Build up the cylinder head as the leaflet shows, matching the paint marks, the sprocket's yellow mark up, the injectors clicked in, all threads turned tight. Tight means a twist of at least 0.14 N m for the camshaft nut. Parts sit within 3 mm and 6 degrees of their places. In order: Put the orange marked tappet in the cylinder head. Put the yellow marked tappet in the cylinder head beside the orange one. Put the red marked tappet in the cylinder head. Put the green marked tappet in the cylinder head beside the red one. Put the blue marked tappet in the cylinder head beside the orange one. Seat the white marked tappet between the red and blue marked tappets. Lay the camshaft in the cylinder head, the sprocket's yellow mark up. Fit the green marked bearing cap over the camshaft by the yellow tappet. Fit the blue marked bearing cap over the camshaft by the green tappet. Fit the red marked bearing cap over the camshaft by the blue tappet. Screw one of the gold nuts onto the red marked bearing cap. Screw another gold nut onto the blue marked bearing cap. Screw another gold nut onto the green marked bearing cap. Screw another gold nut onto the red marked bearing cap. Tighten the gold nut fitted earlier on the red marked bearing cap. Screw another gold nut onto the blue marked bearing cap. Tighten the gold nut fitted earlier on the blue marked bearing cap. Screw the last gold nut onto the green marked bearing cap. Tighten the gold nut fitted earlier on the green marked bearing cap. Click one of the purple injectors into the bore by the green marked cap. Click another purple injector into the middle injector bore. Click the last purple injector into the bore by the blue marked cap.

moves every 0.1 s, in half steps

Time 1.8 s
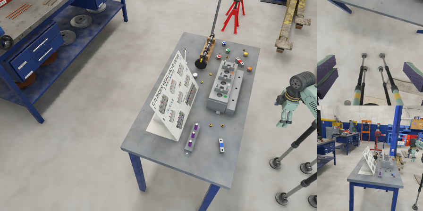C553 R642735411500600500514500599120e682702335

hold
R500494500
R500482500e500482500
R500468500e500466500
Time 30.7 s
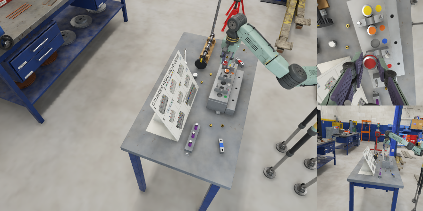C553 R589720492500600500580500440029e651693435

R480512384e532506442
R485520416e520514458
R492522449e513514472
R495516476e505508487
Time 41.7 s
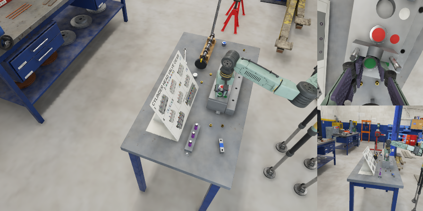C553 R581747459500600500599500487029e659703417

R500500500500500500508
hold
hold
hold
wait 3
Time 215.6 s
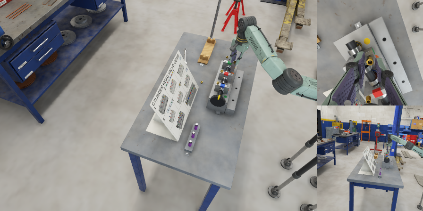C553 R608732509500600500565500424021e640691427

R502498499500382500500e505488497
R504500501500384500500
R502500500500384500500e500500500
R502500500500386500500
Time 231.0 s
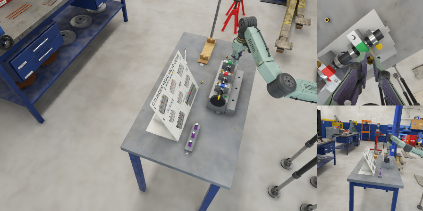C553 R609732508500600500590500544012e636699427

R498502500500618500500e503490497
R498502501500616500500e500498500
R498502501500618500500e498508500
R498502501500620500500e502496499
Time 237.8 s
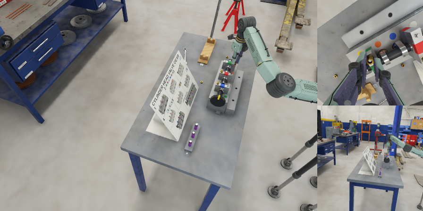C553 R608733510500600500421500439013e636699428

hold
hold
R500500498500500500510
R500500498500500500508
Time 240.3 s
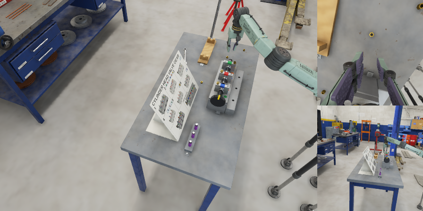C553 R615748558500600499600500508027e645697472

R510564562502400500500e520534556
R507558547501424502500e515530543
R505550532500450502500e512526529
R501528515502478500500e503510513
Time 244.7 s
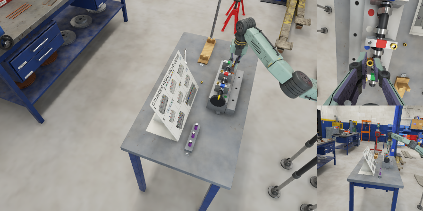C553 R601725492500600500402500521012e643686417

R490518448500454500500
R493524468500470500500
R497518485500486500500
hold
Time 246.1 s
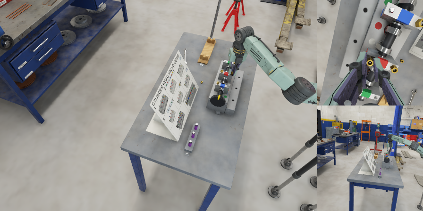C553 R599731486500600500400500502012e644688410

R500502500500546500500e496508499
R500502500500594500500
R500502500500614500500e488526499
R500502500500616500500
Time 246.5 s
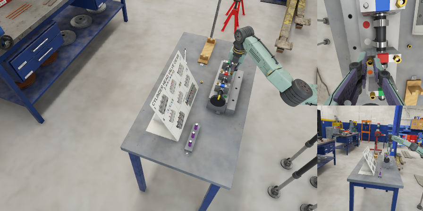C553 R599731486500600500416500554012e643691410

R500502500500616500500e489526502
R500502500500614500500
R500502500500614502500e489524502
R498502500500616500500
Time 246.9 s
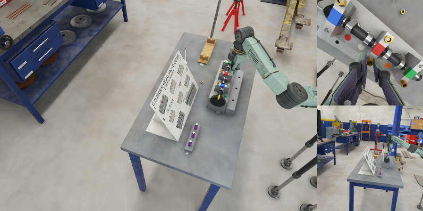C553 R599732486500600500474500597012e640697410

R498502500500616500500e493516503
R498502500500616500500e502494499
R498502500500616500500e502494499
R500502500500618502500
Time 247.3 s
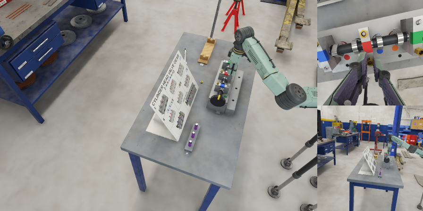C553 R599732486500600500565500576012e640698410

R500502500500616502500e502494499
R500502502500616500500e504490499
R500502502500616500500
R500502502500616500500e500500502
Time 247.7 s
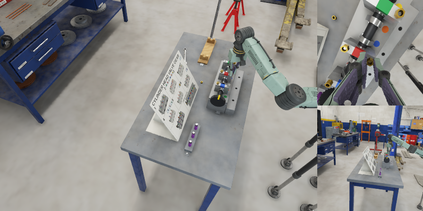C553 R599732486500600500600500501012e640699410

R500502502500616500500e502492499
R500502502500616500500
R500502502500618500500e500500500
R500502502500614500500e504492499
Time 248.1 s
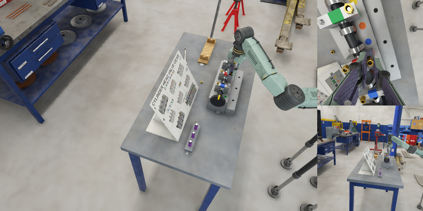C553 R599732486500600500566500425012e640698410

R500502500500616500500
R500502502500618500500e500502500
R502502500500616500500e502490499
R502502500500616500500
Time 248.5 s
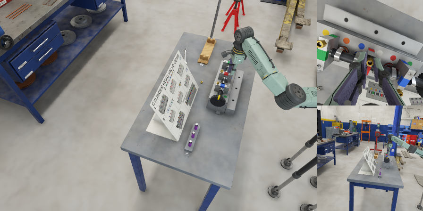C553 R599732486500600500487501401012e640698410

R500502500500616500500e493516503
R500502500500606500500
R500502500500568500500
R500502500500528500500
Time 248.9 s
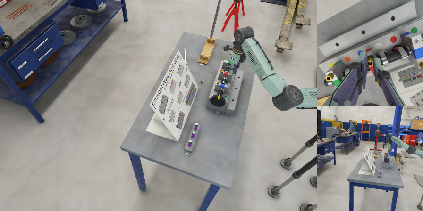C553 R599732486500600500425501433012e638701411

hold
hold
R500502500500500500510
R500502500500500500509
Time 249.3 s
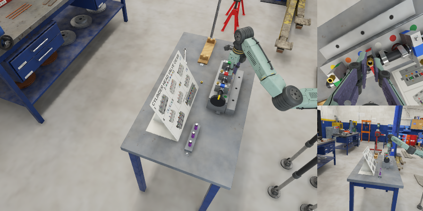C553 R599732486500600500424500435014e638702411

hold
hold
R500498500500490500500
R498498500500452500500e507482497
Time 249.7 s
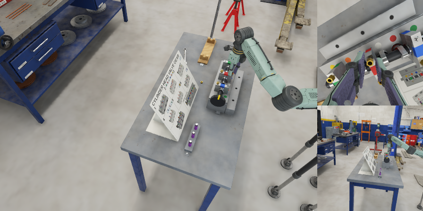C553 R599732486500600500424501435021e638702411

R496496501500410500500
R496496499500386500500e509476498
R499500498500384500500
R501500496500382500500e510476494
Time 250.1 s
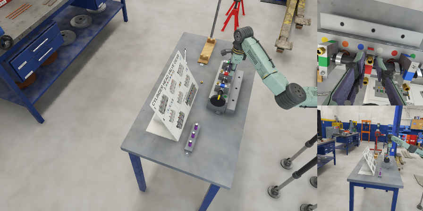C553 R598732486500600500491500400021e640697410

R502500499500384500500
R500500498500384500500e513472497
R502500499500384500500
R502498499500382500500e515470497
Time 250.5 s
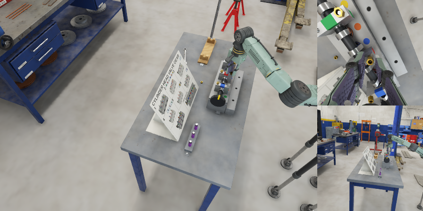C553 R599732486500600500569500427021e643692409

R502500499500382500500
R502500499500386500500e504490499
R502500500500384500500
R502500500500384500500e498504500
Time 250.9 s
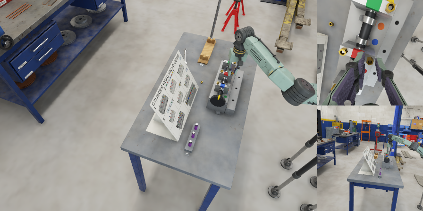C553 R599731485500600500600500505021e644688409

R502500500500384500500
R501500502500386500500e500500500
R501500502500382500500e500502500
R501500502500384500500
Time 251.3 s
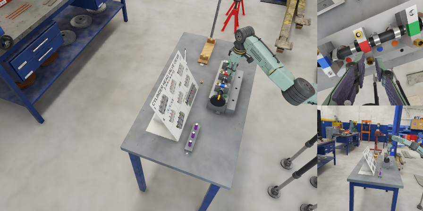C553 R600731486500600500561500579021e644688409

R501500502500384500500e498504501
R501500504500384500500
R499502504500384500500e498506501
R498500501500384502500
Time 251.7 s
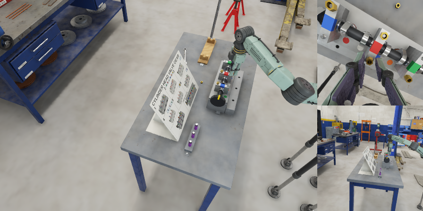C553 R600732486500600500479500598021e644689410

R498500501500386500500e498504501
R498498501500382500500
R498500501502390500486
R500500502500422502500
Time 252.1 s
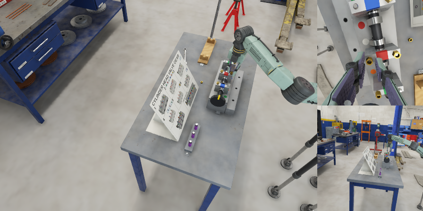C553 R599731487500600500419501558021e644687410

R500500500500460500500
R500500500500484500500
R498500500500504500500
R498500500500546500500
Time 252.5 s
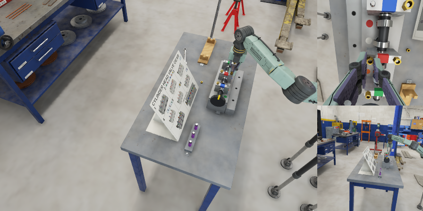C553 R600731487500600500406500534013e645687411

R500500500500586500500
R500500498500608500500e489526495
R500500498500612500500
R499500498500614500500e490524498
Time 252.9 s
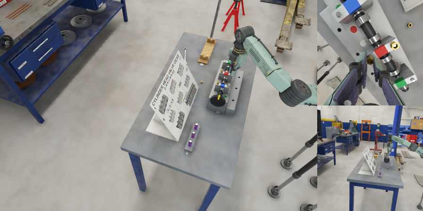C553 R600732486500600500452500588012e642692410

R499500498500612500500
R498500500500612500500e492524500
R498500500500614500500
R498500500500614500500e494520501
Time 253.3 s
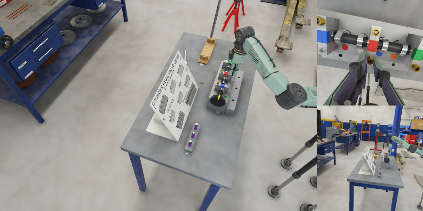C553 R600732486500600500520500598012e640697410

R498500500500616500500e503498497
R498500500500614500500e503494497
R498500500500612500500
R498500501500614500500e500502500
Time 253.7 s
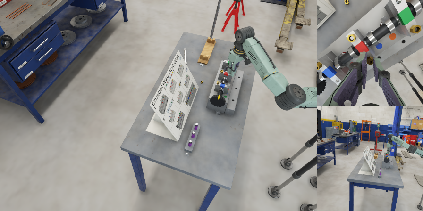C553 R600732485500600499591500542012e640699410

R498500501500612500500e504490499
R498500501500612500500
R498500501500610498500e498506501
R498500501500610498500e501494502
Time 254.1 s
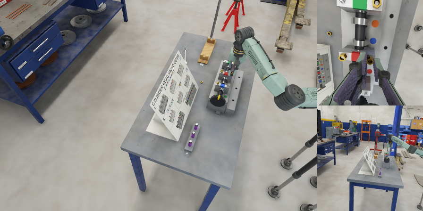C553 R599732485500600500592500462012e640699410

R500500502500612500500e500500500
R500500502500612500500e495510503
R500500502500614500500e502496500
R500500502500614500500e502492500
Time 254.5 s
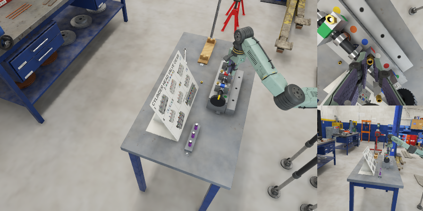C553 R599732486500600500535500406012e640698410

R500500502500610500500
R501500502500612500500e500500500
R501500502500612500500e504490501
R501500502498610500500
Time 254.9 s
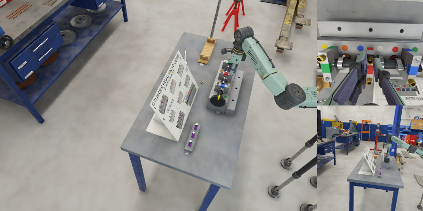C553 R599732486500600500465500406012e640698410

R502500500498604500500e495512503
R500500500500564500500
R500500500500524500500
hold
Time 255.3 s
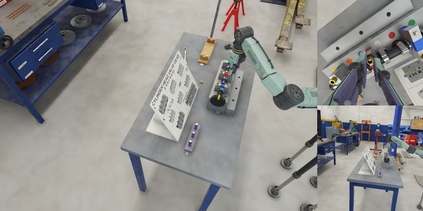C553 R599732487500600500418500442012e639700411

hold
R499500498500500500510
R499500498500500500509
hold
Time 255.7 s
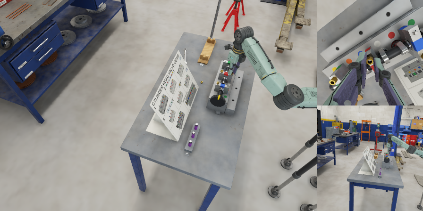C553 R599732486500600500418500443016e639700411

hold
R501500502500492500500
R500500500500452500500
R500500498500410500500e507482497
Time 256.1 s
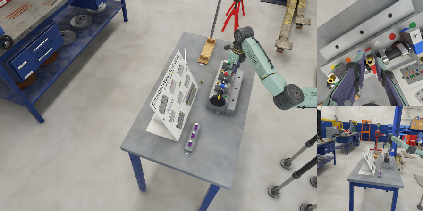C553 R599732487500600500422500438021e639699411

R499500498500388500500
R499500498500382500500e512474495
R500500498502382500500
R501498496500386500500e512474495
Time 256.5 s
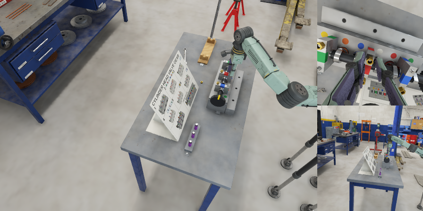C553 R598732486500600500502500400021e641695410

R503500497500384500500e513472497
R500500498500384500500e515470497
R502500499502384500500
R502498499502384500500e503496497
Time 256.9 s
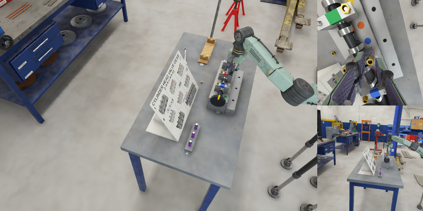C553 R599732485500600500577500437021e644689409

R502500499500384500500
R502502500500384500500e498504501
R501500502500384500500
R501500502500384500500e498502501
